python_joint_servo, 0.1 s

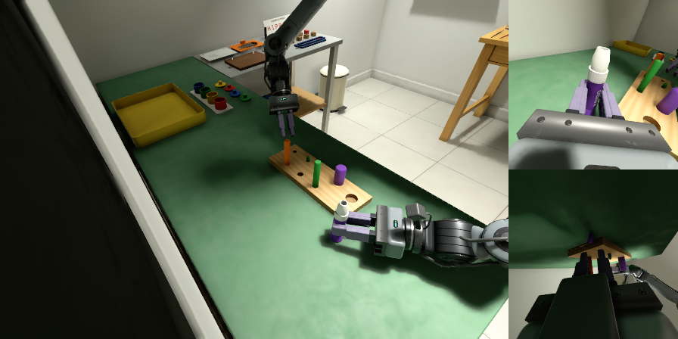R joints -37 39 5 89 -51 7 173, 216 -331 52, 33 63 -70, -89 47 -1, 19. L joints -9 6 -11 59 -48 24 154, 358 15 54, 57 -81 -14, -82 -58 0, 25. Torso joints 583. Base. Camera 674 212 535, -38 -64 -67, -82 56 -8
right.servo_j([-0.651, 0.688, 0.088, 1.562, -0.887, 0.127, 3.011])
right.gripper.move(0.019)
left.servo_j([-0.155, 0.101, -0.200, 1.038, -0.833, 0.416, 2.689])
left.gripper.move(0.025)
torso.move(0.583)
base.move(0.000, 0.000, 0.000)

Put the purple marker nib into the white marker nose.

right.servo_j([-0.651, 0.679, 0.093, 1.558, -0.892, 0.115, 3.008])
left.servo_j([-0.154, 0.101, -0.202, 1.033, -0.832, 0.416, 2.688])
left.gripper.move(0.000)
